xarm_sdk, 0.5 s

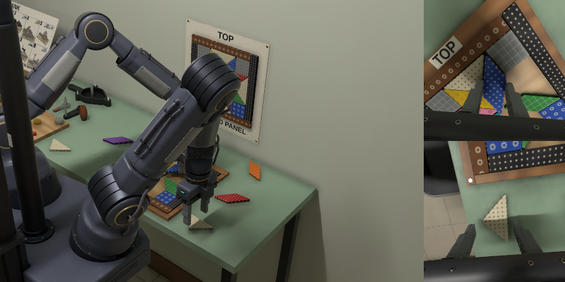R 308 -230 45, 0 0 -100, 100 -4 0, 59. L 463 -50 39, 0 1 -100, -71 -71 0, 34. Camera -583 -903 991, 69 49 -54, 61 -79 5
right.set_servo_cartesian([308.5, -230.3, 44.6, 179.9, -0.1, 87.5])
right.set_gripper_position(459)
left.set_servo_cartesian([463.1, -49.6, 39.1, -179.8, 0.3, -44.9])
left.set_gripper_position(260)

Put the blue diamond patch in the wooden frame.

right.set_servo_cartesian([308.6, -229.0, 44.9, 179.9, -0.1, 87.5])
left.set_servo_cartesian([463.9, -47.6, 39.2, -179.8, 0.3, -44.8])
left.set_gripper_position(222)
